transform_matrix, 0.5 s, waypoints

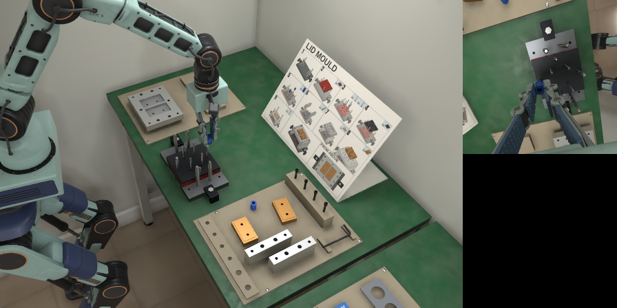R 517 -61 137, 0 0 -100, -98 -18 0, 16. Base. Camera 267 -964 1059, 23 64 -73, 95 -32 1
matrix: 0.179 -0.984 0.002 0.517 -0.984 -0.179 -0.003 -0.061 0.003 -0.002 -1.000 0.137; gripper: 0.016
base: 0.000 0.000 0.000

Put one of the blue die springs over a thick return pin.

matrix: 0.179 -0.984 0.001 0.516 -0.984 -0.179 0.003 -0.046 -0.003 -0.001 -1.000 0.112; gripper: 0.007
